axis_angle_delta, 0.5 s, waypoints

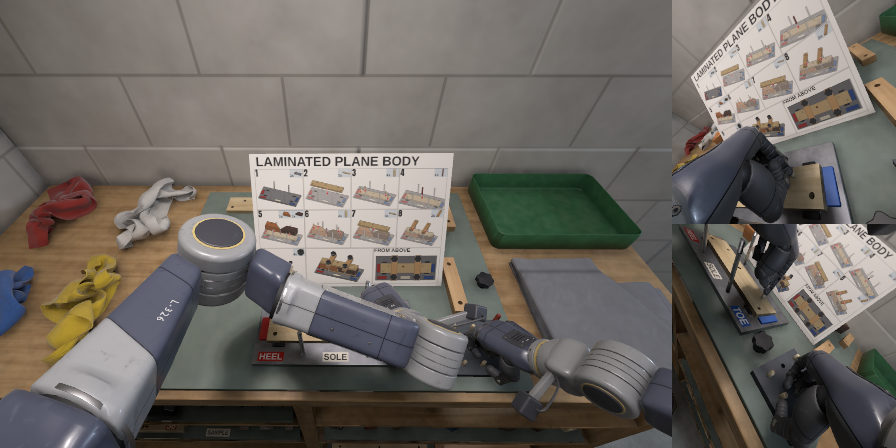R 343 -282 23, 0 0 -100, 89 46 0, 7, tips 18 30 106, 19 62 108, 7 44 69, -10 40 61, -22 40 56. L 417 -93 64, 17 2 -99, -91 -37 -16, 0, tips 21 -44 80, 17 -49 125, 6 -43 74, -10 -41 66, -22 -39 60. Base. Head 0 46. Camera 112 -3 646, 69 0 -72, 0 -100 0

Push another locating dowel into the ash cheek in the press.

right position: 0.1 -0.1 0.0; gripper: 0.7; thumb: 0.0 0.0 0.0; index: 0.0 0.1 0.0; middle: -0.1 0.0 0.4; ring: 0.0 0.0 0.4; little: 0.1 0.0 0.3
left position: 0.0 0.1 -0.4; rotation: 0.59 0.80 0.08 0.4; thumb: 0.0 -0.1 0.0; index: -0.1 -0.2 0.1; middle: 0.0 0.0 0.1; ring: 0.0 0.0 0.0; little: 0.0 0.0 0.0
base: 0.0 0.0 0.0
